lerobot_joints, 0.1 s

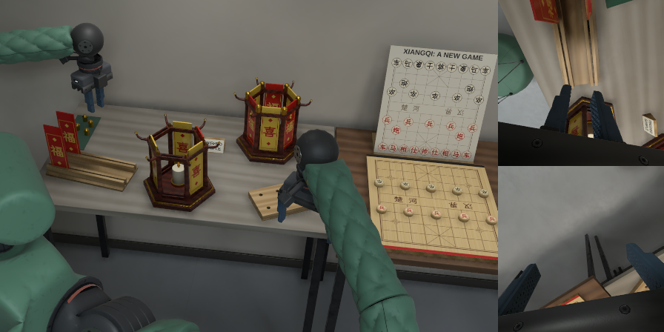R joints 150 79 -121 127 -65 106 -131, 498 -434 300, 0 0 -100, 0 100 0, 110. L joints 122 61 -104 115 110 -96 -42, 657 318 251, 0 0 -100, 100 -9 0, 26. Torso joints 461. Base. Camera -432 -790 1256, 68 37 -63, 51 -86 4
{"right_j1.pos": 150.4, "right_j2.pos": 79.1, "right_j3.pos": -121.2, "right_j4.pos": 127.3, "right_j5.pos": -64.6, "right_j6.pos": 106.2, "right_j7.pos": -131.3, "right_grip.pos": 100, "left_j1.pos": 121.8, "left_j2.pos": 60.7, "left_j3.pos": -104.3, "left_j4.pos": 115.1, "left_j5.pos": 109.5, "left_j6.pos": -95.7, "left_j7.pos": -41.6, "left_grip.pos": 23, "t1.pos": 461.4, "forward.pos": 0.0, "left.pos": 0.0, "turn_left.pos": 0.0}

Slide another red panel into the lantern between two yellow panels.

{"right_j1.pos": 150.4, "right_j2.pos": 79.1, "right_j3.pos": -121.3, "right_j4.pos": 127.3, "right_j5.pos": -64.7, "right_j6.pos": 106.2, "right_j7.pos": -131.3, "right_grip.pos": 100, "left_j1.pos": 122.4, "left_j2.pos": 65.4, "left_j3.pos": -105.1, "left_j4.pos": 114.1, "left_j5.pos": 108.0, "left_j6.pos": -97.7, "left_j7.pos": -37.9, "left_grip.pos": 23, "t1.pos": 462.2, "forward.pos": 0.0, "left.pos": 0.1, "turn_left.pos": 0.0}
